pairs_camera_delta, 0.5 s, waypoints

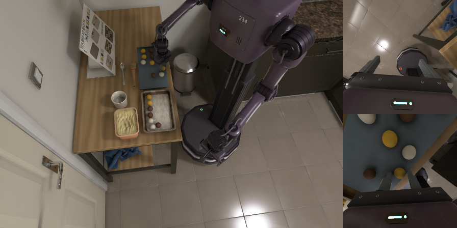R -56 -321 1530, 0 48 88, 67 -65 36, 44. L 195 213 1146, 0 49 87, -68 -64 36, 110. Base. Camera 2014, 1 -49 -87

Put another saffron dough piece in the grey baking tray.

R: position x=+0 y=+6 z=+10 rotation rx=+0.0 ry=-0.2 rz=+0.1 | L: position x=+0 y=+0 z=+0 | base forward=+0 left=+0 turn_left=+0.0
